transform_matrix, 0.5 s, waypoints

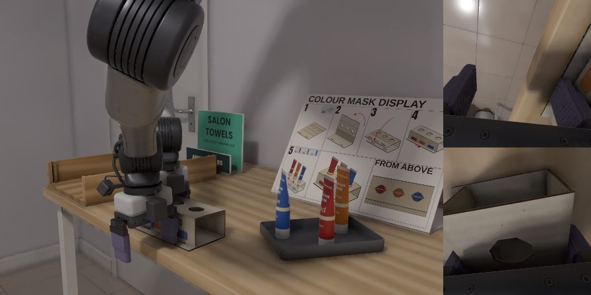R 212 -129 25, 1 1 -100, -77 -64 -1, 83. L 243 -1 13, -3 -2 -100, -77 -64 3, 94. Base. Camera 184 754 322, -10 -98 -17, -99 11 0
right matrix: 0.642 -0.767 0.007 0.212 -0.767 -0.642 0.007 -0.129 -0.001 -0.010 -1.000 0.025; gripper: 0.083
left matrix: 0.640 -0.768 -0.026 0.243 -0.769 -0.639 -0.022 -0.001 0.001 0.034 -0.999 0.013; gripper: 0.094
base: 0.000 0.000 0.000

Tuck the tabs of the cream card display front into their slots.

right matrix: 0.635 -0.773 0.000 0.211 -0.773 -0.635 0.001 -0.130 -0.001 0.000 -1.000 0.020; gripper: 0.094
left matrix: 0.643 -0.766 0.000 0.242 -0.766 -0.643 0.000 0.001 0.000 0.000 -1.000 0.005
